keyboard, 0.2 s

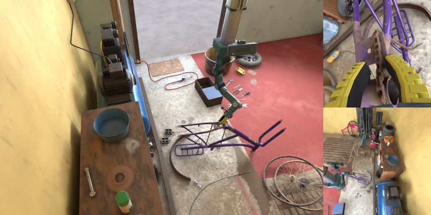R 541 1662 1252, -57 76 -30, 2 38 93, 29. Base. Camera 2196, -2 75 66, 100 3 0

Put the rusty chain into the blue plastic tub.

> x29
